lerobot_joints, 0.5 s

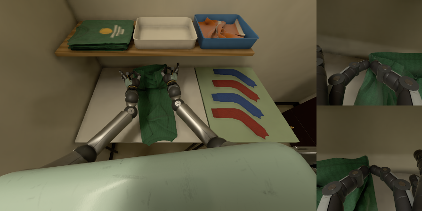R joints 14 11 -31 89 25 -16 102, 737 -138 978, 100 4 -7, 4 -100 2, 0, tips 0 -9 145, 23 78 145, 0 8 148, -23 77 145. L joints 20 15 -48 88 40 -24 110, 722 101 973, 99 0 -11, 0 -100 5, 0, tips 0 10 143, 23 -84 143, 0 -6 146, -23 -86 142. Torso joints 798. Base. Head -6 59. Camera 122 -8 1509, 51 -6 -86, -11 -99 0
{"right_j1.pos": 13.7, "right_j2.pos": 11.4, "right_j3.pos": -31.0, "right_j4.pos": 89.0, "right_j5.pos": 25.2, "right_j6.pos": -16.0, "right_j7.pos": 101.9, "right_grip.pos": 0, "right_thumb_x.pos": 0.0, "right_thumb_y.pos": -8.8, "right_thumb_z.pos": 144.6, "right_index_x.pos": 23.0, "right_index_y.pos": 77.9, "right_index_z.pos": 145.0, "right_middle_x.pos": 0.0, "right_middle_y.pos": 8.0, "right_middle_z.pos": 147.8, "right_ring_x.pos": -23.0, "right_ring_y.pos": 77.4, "right_ring_z.pos": 145.1, "left_j1.pos": 19.6, "left_j2.pos": 14.6, "left_j3.pos": -47.6, "left_j4.pos": 88.5, "left_j5.pos": 39.9, "left_j6.pos": -23.7, "left_j7.pos": 110.4, "left_grip.pos": 0, "left_thumb_x.pos": 0.0, "left_thumb_y.pos": 10.5, "left_thumb_z.pos": 143.4, "left_index_x.pos": 23.0, "left_index_y.pos": -83.6, "left_index_z.pos": 143.3, "left_middle_x.pos": 0.0, "left_middle_y.pos": -5.8, "left_middle_z.pos": 146.5, "left_ring_x.pos": -23.0, "left_ring_y.pos": -86.4, "left_ring_z.pos": 141.6, "t1.pos": 798.4, "forward.pos": 0.0, "left.pos": 0.0, "turn_left.pos": 0.0, "pan.pos": -6.3, "tilt.pos": 58.8}

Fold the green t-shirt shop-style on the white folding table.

{"right_j1.pos": 13.5, "right_j2.pos": 11.2, "right_j3.pos": -31.2, "right_j4.pos": 87.5, "right_j5.pos": 25.3, "right_j6.pos": -14.5, "right_j7.pos": 102.3, "right_grip.pos": 0, "right_thumb_x.pos": 0.0, "right_thumb_y.pos": 23.1, "right_thumb_z.pos": 123.2, "right_index_x.pos": 23.0, "right_index_y.pos": 78.3, "right_index_z.pos": 145.1, "right_middle_x.pos": 0.0, "right_middle_y.pos": -39.1, "right_middle_z.pos": 108.3, "right_ring_x.pos": -23.0, "right_ring_y.pos": 77.5, "right_ring_z.pos": 145.0, "left_j1.pos": 19.4, "left_j2.pos": 14.3, "left_j3.pos": -47.8, "left_j4.pos": 86.9, "left_j5.pos": 39.9, "left_j6.pos": -22.3, "left_j7.pos": 111.2, "left_grip.pos": 0, "left_thumb_x.pos": 0.0, "left_thumb_y.pos": -19.8, "left_thumb_z.pos": 124.3, "left_index_x.pos": 23.0, "left_index_y.pos": -88.6, "left_index_z.pos": 139.7, "left_middle_x.pos": 0.0, "left_middle_y.pos": 37.9, "left_middle_z.pos": 109.6, "left_ring_x.pos": -23.0, "left_ring_y.pos": -87.1, "left_ring_z.pos": 141.2, "t1.pos": 807.5, "forward.pos": 0.0, "left.pos": 0.0, "turn_left.pos": 0.0, "pan.pos": -6.3, "tilt.pos": 58.8}
